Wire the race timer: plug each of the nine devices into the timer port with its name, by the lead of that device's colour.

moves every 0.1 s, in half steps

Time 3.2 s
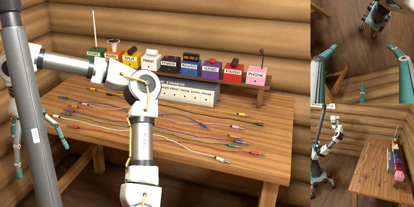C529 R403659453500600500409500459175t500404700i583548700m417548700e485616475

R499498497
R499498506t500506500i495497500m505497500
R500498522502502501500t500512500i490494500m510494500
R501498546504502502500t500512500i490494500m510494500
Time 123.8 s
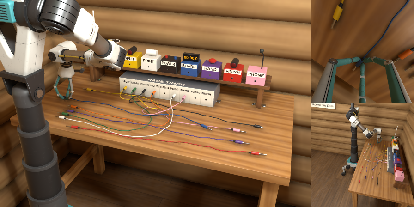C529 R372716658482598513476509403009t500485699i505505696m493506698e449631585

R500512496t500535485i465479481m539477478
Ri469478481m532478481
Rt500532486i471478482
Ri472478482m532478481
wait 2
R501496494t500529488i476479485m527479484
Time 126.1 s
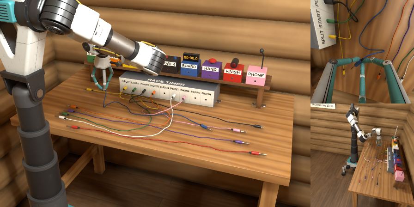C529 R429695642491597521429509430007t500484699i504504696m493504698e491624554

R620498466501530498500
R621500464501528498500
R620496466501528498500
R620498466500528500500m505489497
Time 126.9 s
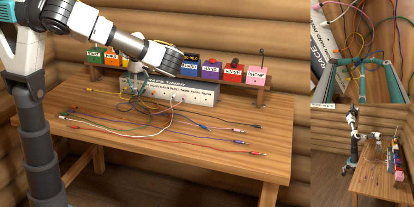C529 R474696629499597523409509459007t500484699i504504696m493504699e505613528

R620498466501530498500
R619498463501528498500
R620496466500528500500
R620498466500528500500
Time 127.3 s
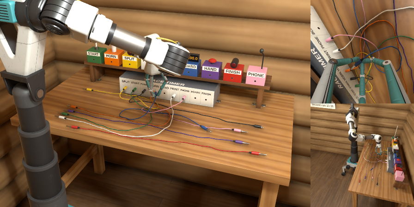C529 R496696623504597523403509476007t500484699i504504696m493504699e508608518

R620496466500530500500
R620498466501530498500
R621502468501530498500
R616514482501528498500
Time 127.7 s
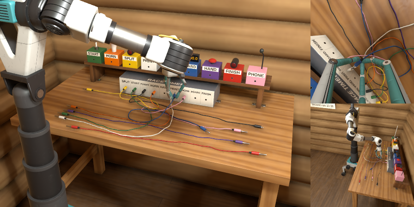C529 R518696617507597522401509494007t500484699i504504696m493504699e510603512

R607528498501528498500
R585540520500524500500
R560548532500520500500t501519494m504489497
R533544536501512498500t501520493i493486495m505488496
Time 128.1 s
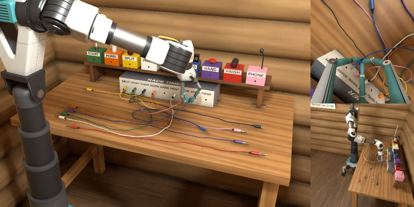C529 R535703619510597521401508509007t500484699i504504696m493504699e508607517

R515536531t501519494i494487496m504489497
R504520518501504498500t501518494
Rt501519494
hold
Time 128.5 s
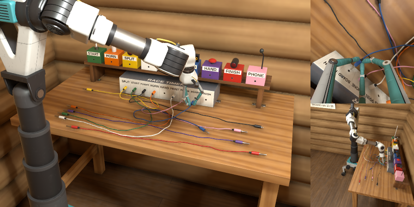C529 R537708623511597521401509513007t500484699i503504697m492504699e507610523

hold
Rt501520493i494487495
hold
hold
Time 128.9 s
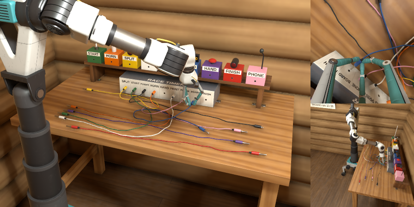C529 R537708623511597521401509513007t500484699i503504697m492504699e507610523

hold
R496496500
hold
hold
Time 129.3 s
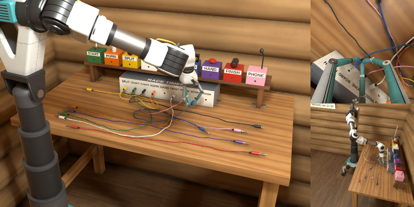C529 R537708623511597521401509513007t500484699i503504697m492504699e507610523

hold
R499496502
R502496505503500499500
R502496510
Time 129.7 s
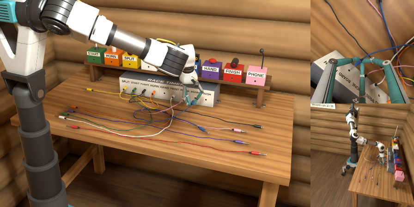C529 R537708624511597521401509513007t500484699i503504697m492504699e507610523

R502496513
R502496513
R502496513
R501496512
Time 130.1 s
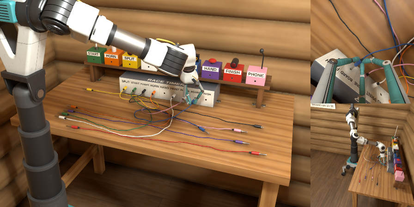C529 R538708626512597522401509513007t500484699i503504697m492504699e506611525

R500496509
hold
hold
R498498499
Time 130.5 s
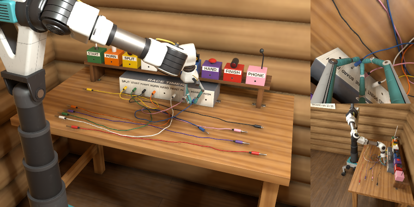C529 R539708627512597522401509513007t500484699i503504697m492504699e506611526

hold
hold
hold
R497496505
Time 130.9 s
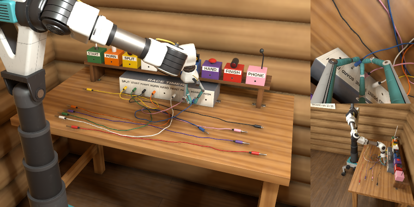C529 R539708627512597522401509513007t500484699i503504697m492504699e506611526

R501496512t501529488i485481490m514483492
R501496516t501535484i478477484m522479486
R501494519501500498500t501538483i475475482m525477485
R500492522t501541480i470472478m529474481
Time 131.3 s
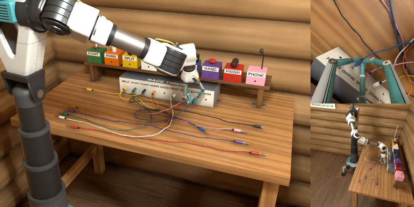C529 R539708629512597521401509513006t500485699i503504696m494504698e505612528

R499490527504500497500t501544478i466469474m532472478
R498494526505500498500t501543479i465468472m534471476
R499492529508498497500t501542479
R499492531508498497500t501543479m532471477
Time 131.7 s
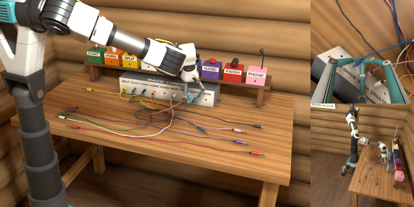C529 R540708630513597522401510514005t500485699i503504696m495504698e505613530

R501490537508498497500t500542480i460475473m544474470
R502490539510498498500
R500490543
R495492536
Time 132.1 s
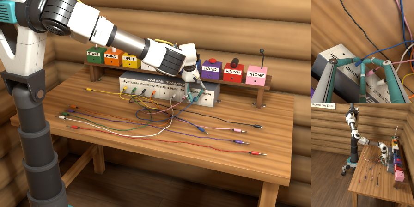C529 R541708633514596525402510514005t500486698i504505696m497505698e504613531

R492490528505498498500
hold
hold
R492490528
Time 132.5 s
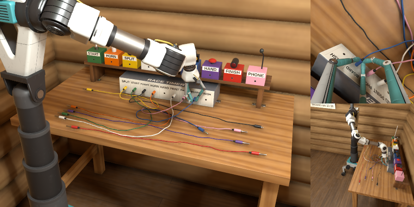C529 R541708633514596525402511515005t500486698i504505696m497505698e504613531

hold
hold
R493492517507494499500
R495494506510492498500
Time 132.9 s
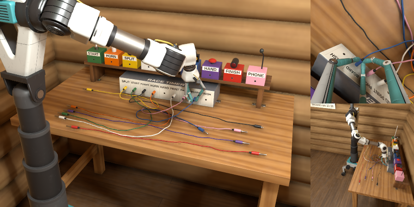C529 R541708633514596525402511514005t500486698i504505696m497505698e504613531

R494496495516488495500
R493498487522486493500t500532486i469480481m533478479
R492498489519488494500t500511496i489493495m512492494
Rt500499500i502500501m501500500
